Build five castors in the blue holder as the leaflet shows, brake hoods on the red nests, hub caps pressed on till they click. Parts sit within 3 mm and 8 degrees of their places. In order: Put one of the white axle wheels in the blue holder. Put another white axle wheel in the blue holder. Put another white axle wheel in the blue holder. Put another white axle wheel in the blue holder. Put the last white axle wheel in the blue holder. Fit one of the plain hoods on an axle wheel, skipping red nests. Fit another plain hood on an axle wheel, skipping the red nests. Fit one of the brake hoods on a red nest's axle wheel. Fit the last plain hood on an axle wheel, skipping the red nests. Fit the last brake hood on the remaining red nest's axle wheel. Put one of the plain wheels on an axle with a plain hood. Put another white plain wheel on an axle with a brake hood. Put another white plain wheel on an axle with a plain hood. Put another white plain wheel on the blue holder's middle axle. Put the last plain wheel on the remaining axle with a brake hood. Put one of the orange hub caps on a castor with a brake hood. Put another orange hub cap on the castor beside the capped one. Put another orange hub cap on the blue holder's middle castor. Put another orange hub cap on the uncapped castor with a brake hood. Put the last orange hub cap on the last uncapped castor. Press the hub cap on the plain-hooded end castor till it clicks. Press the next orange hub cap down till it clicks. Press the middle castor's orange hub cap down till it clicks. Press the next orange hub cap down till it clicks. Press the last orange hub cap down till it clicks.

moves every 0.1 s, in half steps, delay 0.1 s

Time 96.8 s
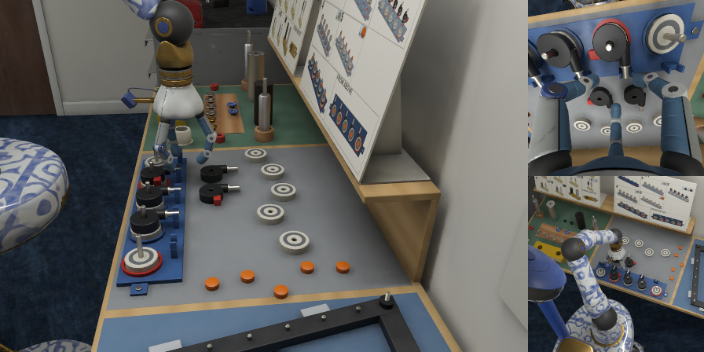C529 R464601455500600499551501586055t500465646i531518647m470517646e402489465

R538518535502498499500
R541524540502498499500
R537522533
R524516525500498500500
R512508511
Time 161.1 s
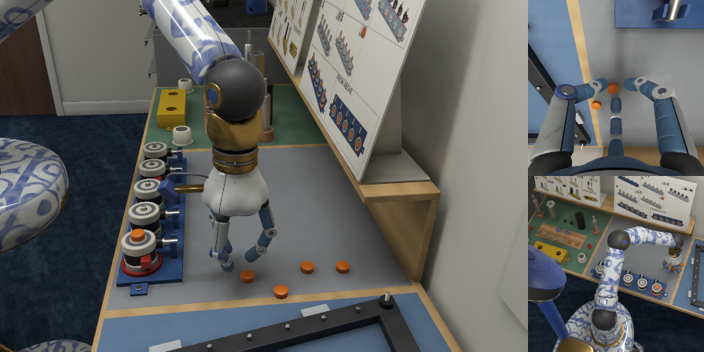C529 R493608387498600500539501592028t500478646i519511646m481511646e441506434

R513506498
hold
R500500500
hold
R502506499
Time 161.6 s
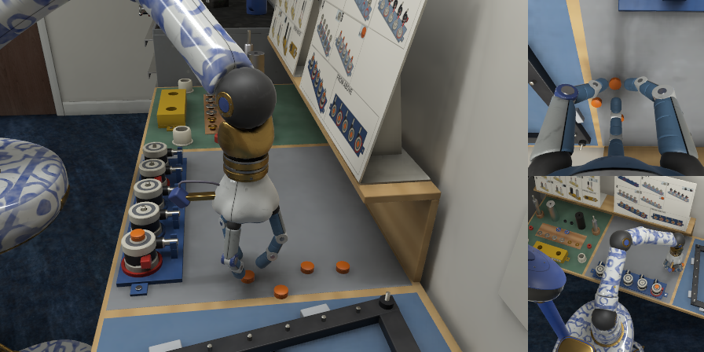C529 R495609387500600500539500592028t500478646i519511646m481511646e442507434

R503518498
R503526498
R502526499499500498500
R500520500
hold
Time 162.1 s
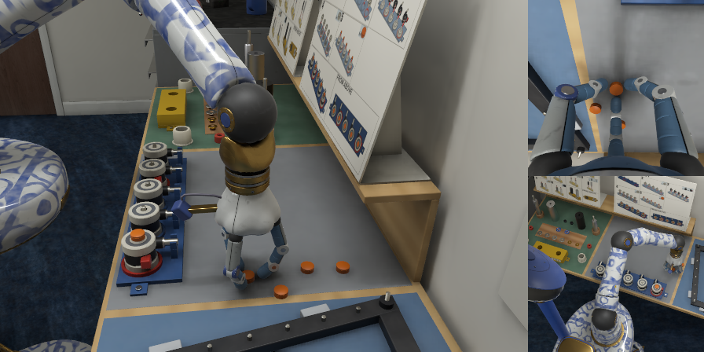C529 R496614387500600500539500592028t500478646i519511646m481511646e443510433

Rt500499500
Ri501500501
hold
Rt500504501i497498501m503498501
hold
Rt500505500i496498500m504498500
R499506498t500506500i495497500m505497500
